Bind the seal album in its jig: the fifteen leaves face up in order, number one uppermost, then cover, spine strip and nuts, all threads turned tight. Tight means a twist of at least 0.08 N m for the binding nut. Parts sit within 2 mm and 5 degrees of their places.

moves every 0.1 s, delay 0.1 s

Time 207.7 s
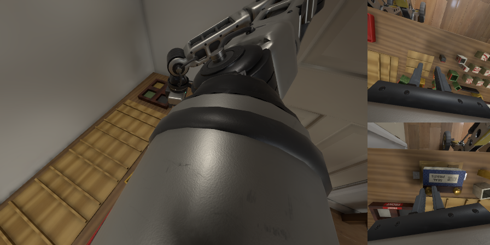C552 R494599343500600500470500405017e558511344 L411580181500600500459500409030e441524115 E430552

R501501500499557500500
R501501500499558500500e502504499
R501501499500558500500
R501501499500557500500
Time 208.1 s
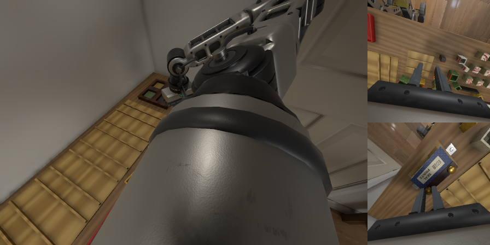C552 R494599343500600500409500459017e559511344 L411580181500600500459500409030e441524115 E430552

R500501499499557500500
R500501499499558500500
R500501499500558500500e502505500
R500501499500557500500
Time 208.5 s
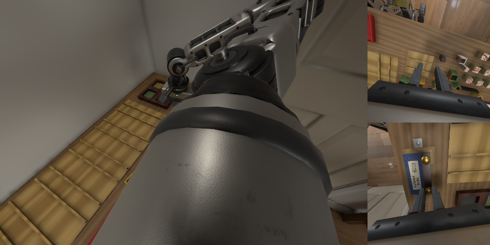C552 R494599343500600500409500541017e559512344 L411579181500600500459500409030e441524115 E430552

R500501499500553500500
R500501500500534500500
R500501500499513500500
hold
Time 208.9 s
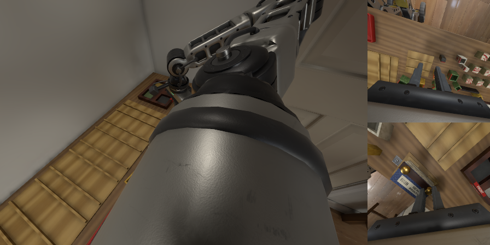C552 R495600343500600500449500586017e559513344 L411580181500600500459500409030e441524115 E430552

hold
R500501500500475500510
R500501500500450500507
R499501500500439500500e499499501
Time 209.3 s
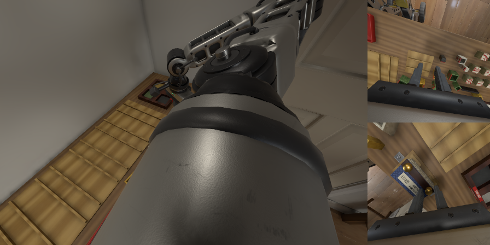C552 R495600343501600500431500572027e559513344 L411580181500600500459500409030e441524115 E430552

R499500500500439501500
R500500500500439500500
R501500500500439500500e501498499
R500500500500439500500
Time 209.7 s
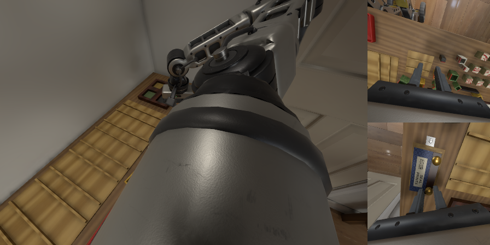C552 R494600343500600500400500491024e559512344 L411580181500600500459500409030e441524115 E430552

R500500500500439500500
R500500500500438500500
R500500500500438500500e500499500
R500500500500439500500
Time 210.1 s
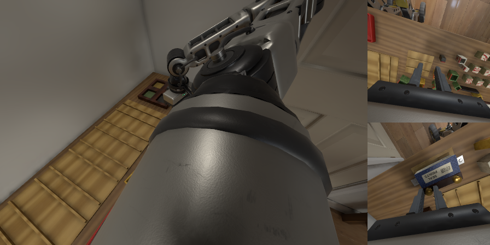C552 R495600343500600500446500416024e558511344 L411579181500600500459500409030e441524115 E430552

R500500500500439500500
R500500500500439500500
R500500500500439500500
R500500500500439500500e500500500
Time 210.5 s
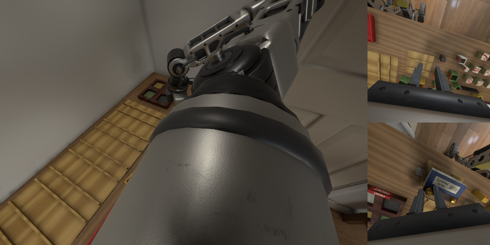C552 R495600343500600500531500405024e558510344 L411579181500600500459500409030e441524115 E430552

R500500500500439500500
R500500500500439500500
R500500500500439500500
R500500500500439500500e500499500
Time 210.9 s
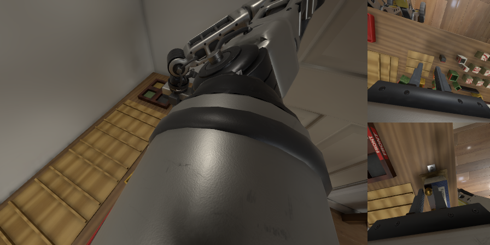C552 R495600343500600500594500465024e557509344 L411579181500600500459500409030e441524115 E430552

R500500500500439500500
R499500500500439500500
R500500500500439500500
R500500500500438500500e500499500
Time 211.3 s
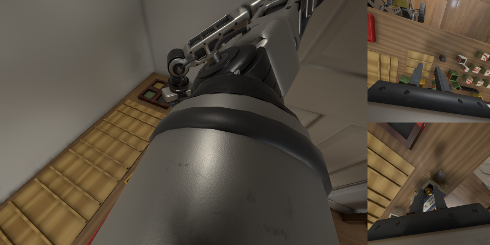C552 R494600343500600500586500551024e557508345 L411580181500600500459500409030e441524115 E430552

R500500500500446500489
R500500500500487500500
R500501500500531499500
R500501500500552499500
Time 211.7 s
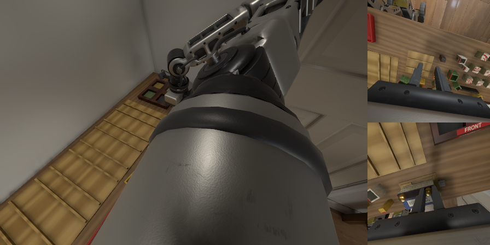C552 R494600343500600500556500583017e556507345 L411580181500600500459500409030e441524115 E430552

R500500500500556500500
R500500500500557500500e503504499
R500500500500557500500
R500501500500557500500
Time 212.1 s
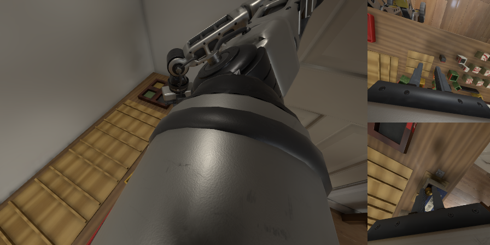C552 R494599343500600500599500515017e557508345 L411579181500600500459500409030e441524115 E430552

R500501500500557500500
R500501500500557500500e502503500
R500500500500557500500
R500500500500556500500
